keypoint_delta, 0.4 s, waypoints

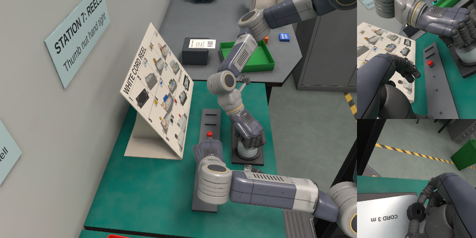R 194 736 646, 0 100 1, 73 0 -68, 14, tips 16 25 106, 17 65 107, 7 43 72, -10 41 64, -21 40 58. L 62 672 521, 0 94 34, -1 34 -94, 65, tips 15 -7 125, 24 -87 126, 7 -86 125, -10 -40 66, -21 -39 60. Base. Camera 794, -4 69 73, 100 6 0

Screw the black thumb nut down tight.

R499501503526499496476499502t501504499i501493498m500500495r500500496l501500497 L501500501499501495499498504t500500500i500500500m500500500r500500499l500500500 B500500500
